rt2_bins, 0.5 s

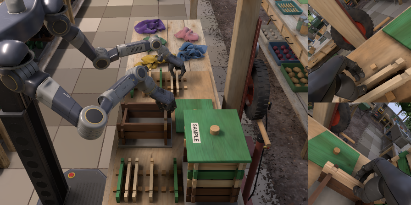R 577 -23 162, 2 3 -100, 100 1 2, 11, tips 15 34 124, 23 60 126, 6 60 125, -10 43 56, -22 42 51. L 636 376 75, 4 -1 -100, -100 -1 -4, 15, tips 15 -32 125, 24 -62 126, 6 -62 125, -10 -40 66, -21 -39 60. Base. Camera 597 -1029 1025, -5 77 -63, 100 4 -3

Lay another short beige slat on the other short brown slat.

0 123 102 148 128 128 128 207 128 127 128 128 130 128 128 130 128 128 126 135 128 125 135 128 128 128 128 128 128 214 128 128 128 128 128 128 128 128 128 128 128 128 128 128 128 128 128 128
